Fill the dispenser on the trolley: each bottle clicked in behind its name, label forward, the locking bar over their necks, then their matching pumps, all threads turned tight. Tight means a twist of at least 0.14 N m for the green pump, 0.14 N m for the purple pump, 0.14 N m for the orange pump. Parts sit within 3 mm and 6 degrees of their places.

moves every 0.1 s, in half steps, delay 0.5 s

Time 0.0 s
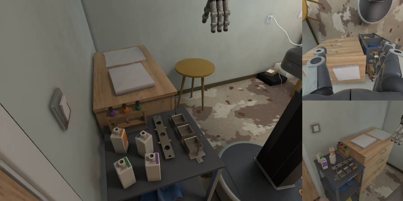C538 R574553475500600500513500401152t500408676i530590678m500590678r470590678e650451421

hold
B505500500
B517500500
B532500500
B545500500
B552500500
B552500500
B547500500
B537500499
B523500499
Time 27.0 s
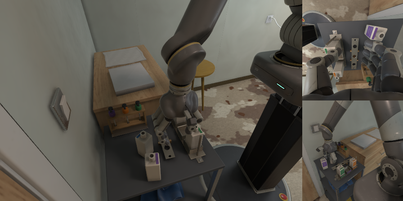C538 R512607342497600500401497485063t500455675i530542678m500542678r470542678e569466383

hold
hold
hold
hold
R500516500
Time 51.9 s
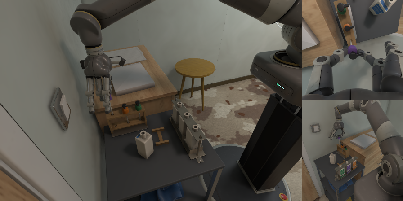C538 R447591388499600493496493400025t500474675i530600675m500522677r470600675e542500409

R618494483500474498500
R618498483500472498500
R618502481498472496500
R618504483498474496500
R618508483500474498500
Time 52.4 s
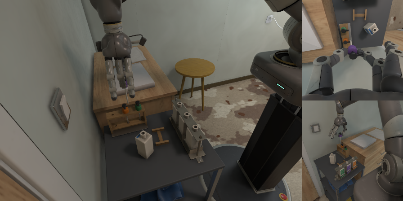C538 R471576384500600494515494401025t500474675i530600675m500522677r470600675e561476414

R616514483500474498500
R606524484500476498500
R588534488500480498500
R558534493498486496500
R528528497
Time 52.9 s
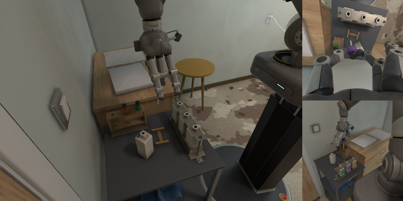C538 R503576379502600494540494408025t500474675i530600675m500522677r470600675e583460414

R508518500500498498500
hold
hold
hold
hold
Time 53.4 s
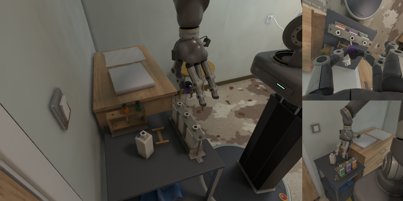C538 R529583376503600495557494418025t500474675i530600675m500522677r470600675e598453408

R498506498498498498500
R496516496496496498500
R496530498
R500542500
R502554500500500500500
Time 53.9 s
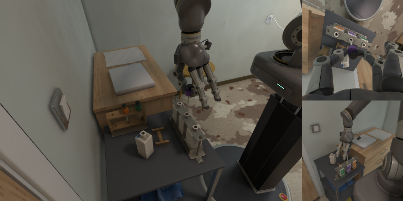C538 R530585376504600495558493419025t500474675i530600675m500522677r470600675e597453409

R500562500
R498564500
R500562500
R502548500
R502530500
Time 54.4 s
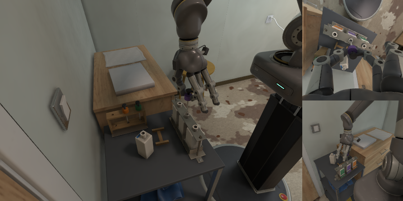C538 R529591375506600493559491420025t500474675i530600675m500522677r470600675e591456412

R500514500
hold
hold
hold
hold
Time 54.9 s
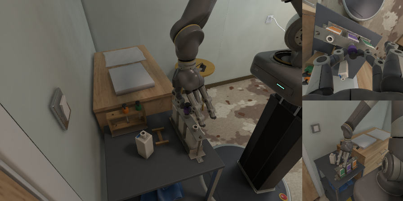C538 R529608375506600493559491420025t500474675i530600675m500522677r470600675e578463415

R500502500t500510497i500500499m500484494r500500499
Rt500512496m500481493
R500504502502496500500i500499500r500499500
R500504502502490500500t500513496i500496502m500481493r500496502
R500502500500480500500
R500502500500468500500
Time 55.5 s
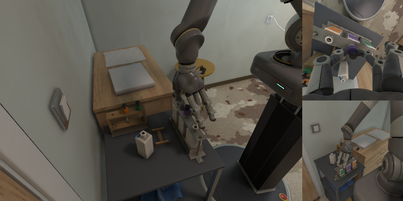C538 R529610375505600493559491420025t500474675i530600675m500522677r470600675e577464415

R500502500500458498500
R500502498500450498500
R500502498500446500500
R502502498500446502500e490512516
R502502500500448500500
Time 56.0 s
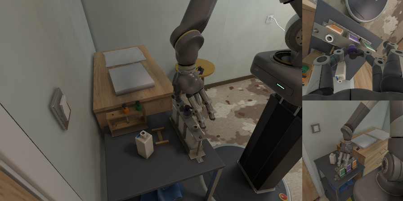C538 R529611375506600494568492427024t500475675i530596676m500522677r470596676e576465415

R500502500500452500500
R500502500500460500500
R500502500500468500500
R500504500500482500500
R500506500
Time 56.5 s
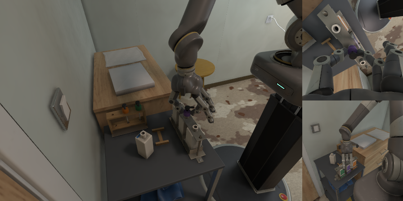C538 R530611375508600498594492468024t500475675i530595676m500522677r470595676e573468419

R500506500
hold
hold
R500500500500516500500
R500500500500536500500
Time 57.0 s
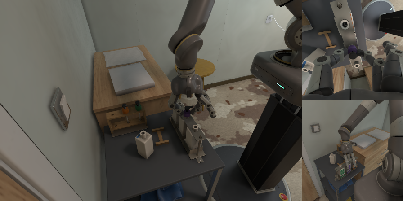C538 R529612375509600501600491497024t500475675i530595676m500522677r470595676e571470421

R500500502500562500500
R500500502500586500500
R498500502500598500500
R500500502500602500500
R500500502500602500500
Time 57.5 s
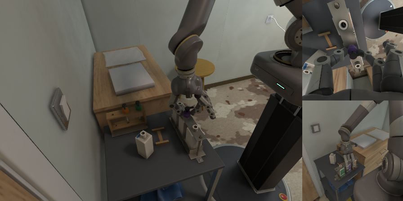C538 R529613375509600500599491488024t500475675i530595676m500522677r470595676e571470421

R500500502500602500500
R500502502500604500500
R500500502500604500500
R502500502500602500500
R502502502500602500500
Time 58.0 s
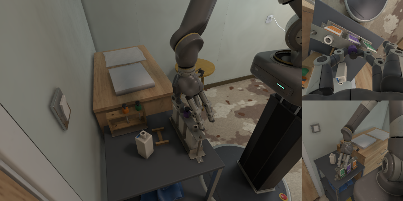C538 R529613375505600493556492417024t500475675i530595676m500522677r470595676e574466416

R502500502500602500500
R502500502500602500500
R502502500500602500500
R502500500500602500500
R502500500502602500500
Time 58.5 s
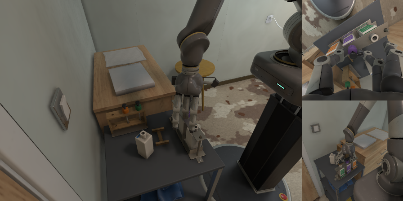C538 R529613376497600492462491408024t500475675i530595676m500522677r470595676e578461406

R502502500502602500500
R502502500500604500500
R502500500500604500500
R500500500502602500500
R500502498502602500500
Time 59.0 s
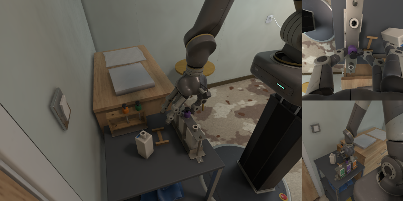C538 R530613376492600497402491482024t500475675i530595676m500522677r470595676e582458392

R500502498500600500500
R500500500500594502500
R500500500502570500500
R500502500502546500500
R500502500500522500500
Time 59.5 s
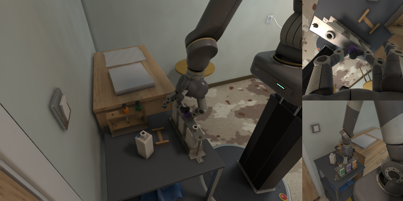C538 R530613376494600506431492572024t500475675i530595676m500522677r470595676e583458377

R500500502
hold
hold
R500500500500502500500t500506498m500490496
R500498500t500499500m500499500
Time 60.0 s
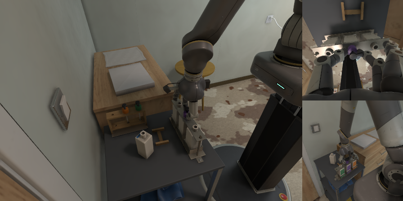C538 R530613375498600509491491599024t500475675i530595676m500522677r470595676e583460367

Rt500498500m500501500
Rt500497500m500503500
Rt500497500m500503500
Rt500492500i500508496m500509500r500508496
Rt500487500i500517491m500514500r500517491
Ri500520487m500513500r500523486
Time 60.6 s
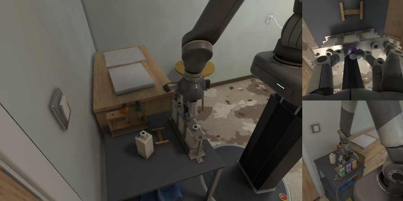C538 R530613375499600508493492599026t500473676i530595676m500523678r470595676e583460367

Ri500519487r500519487
R500496502i500511491r500512490
R500478502i500509493r500507494
R500456500500498500500i500505496r500505496
R500422500500494500500
R500394500500492500500i500501499
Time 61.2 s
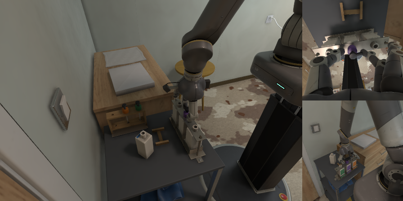C538 R530613375499600508493492599051t500462676i530610669m500536678r470611668e584460367

R500382500500486500500r500501499
R500380500502480498500
R500378500502468498500i500502498
R500380500502454498500
R500392502500434498500
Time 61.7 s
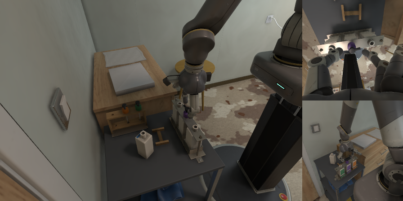C538 R530603376498600508491492599057t500459676i530624658m500539678r470624657e592456370

R498404502500418498500t500502500i500502498m500498500
R498430500502410498500t500505500m500490500
R498458500502410498500m500495500
R500478500502410498500t500505500m500495500
R498490500500410498500t500505500m500496500
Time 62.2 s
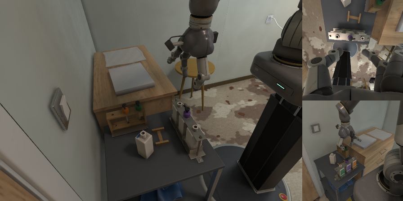C538 R530570375495600508466491593057t500459676i530623659m500539678r470623658e615447387

R498496500500410498500t500505500
R498500502500412498500t500501500m500499500r500501499
R500500500500414500500t500505499i500501499m500492498r500499500
R500500500500414500500t500501500i500503497m500498500r500501499
R500500502502414500500t500506499i500501499m500491498r500500499
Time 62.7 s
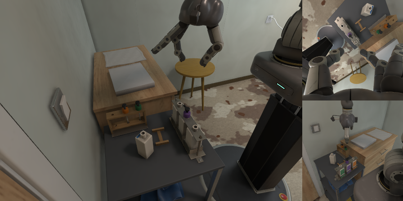C538 R530553376491600503408491538047t500463676i530622660m500533678r470623658e625447396

R498500502502416500500t500500501i500505496m500503501r500503497
R498500500500416500500m500504501r500505496
R500500500500414500500i500504496r500503497
R500500502500414500500i500501499r500503497
R498502500500414500500r500505496
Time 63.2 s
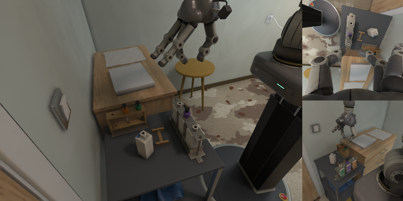C538 R530553376493600496411492456035t500468675i530621660m500526677r470620661e624447396

R498504500500414500500r500505496
R498514500502412500500
R498526500502412500500r500504496
R498550498500412500500
R498580498500412500500
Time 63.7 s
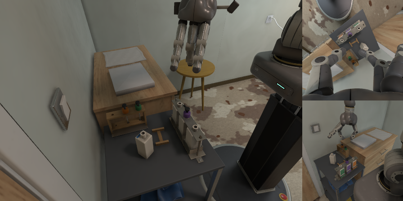C538 R530553376498600492472492404038t500468676i530625657m500529678r470619662e622447395

R500602500500422500500
R500616500500440502500e437518441
R500608502500460502500e439522443
R500588502500478502500e447522461
R500576502498488502500e452518489
